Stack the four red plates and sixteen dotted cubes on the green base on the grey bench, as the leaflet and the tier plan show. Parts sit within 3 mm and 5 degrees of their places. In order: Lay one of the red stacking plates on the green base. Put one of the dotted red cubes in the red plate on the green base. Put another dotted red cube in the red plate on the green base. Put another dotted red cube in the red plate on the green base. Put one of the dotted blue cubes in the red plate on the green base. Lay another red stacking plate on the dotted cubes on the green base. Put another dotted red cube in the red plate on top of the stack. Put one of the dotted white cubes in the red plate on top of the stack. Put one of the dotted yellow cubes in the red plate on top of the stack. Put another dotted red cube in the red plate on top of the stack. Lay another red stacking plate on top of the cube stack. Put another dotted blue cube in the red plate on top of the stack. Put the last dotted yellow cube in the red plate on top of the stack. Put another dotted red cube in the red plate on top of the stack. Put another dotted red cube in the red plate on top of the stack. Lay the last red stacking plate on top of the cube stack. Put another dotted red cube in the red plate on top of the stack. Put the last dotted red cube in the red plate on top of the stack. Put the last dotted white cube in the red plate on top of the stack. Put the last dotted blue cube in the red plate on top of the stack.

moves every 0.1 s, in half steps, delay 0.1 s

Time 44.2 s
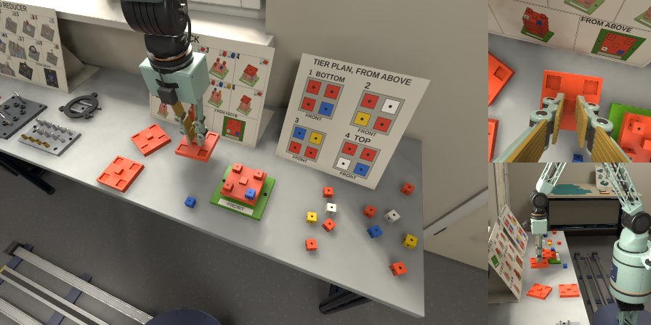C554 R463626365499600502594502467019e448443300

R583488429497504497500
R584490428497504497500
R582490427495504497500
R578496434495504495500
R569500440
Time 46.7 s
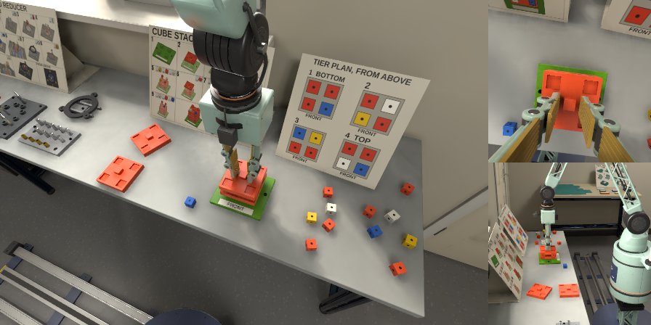C554 R492627339500600500593500462034e464440287

R544462496500494500500
R585490494500490500500
R605512493498488500500
R607522491498488500500
R607528493500486498500
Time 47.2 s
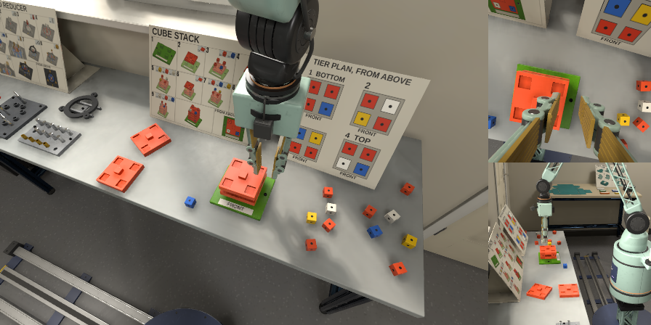C554 R513624337498600500596502471034e475441284

R607528491499486496500
R607526491501488496500
R605528491501488494500
R598528491499488494500
R587528493499490494500
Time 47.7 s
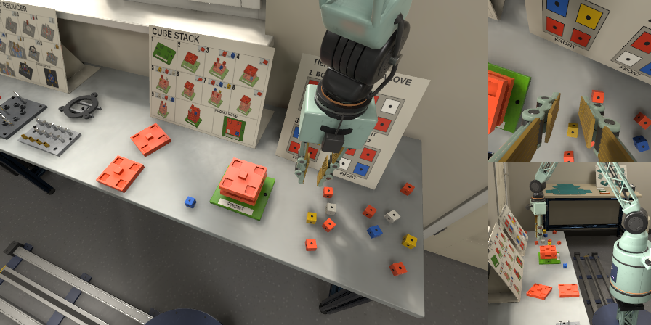C554 R541631335498600500599502483034e494450287

R560528495499494494500
R530526497501496496500
R512518499
hold
R498500500499500496500
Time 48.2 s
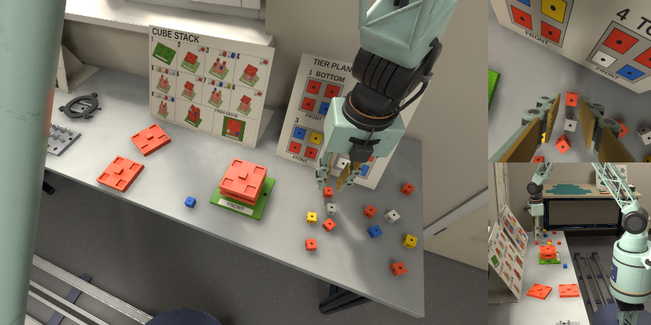C554 R550636334499600500599501487034e501455288

hold
hold
R504516499
R506530499500502500500
R504538499
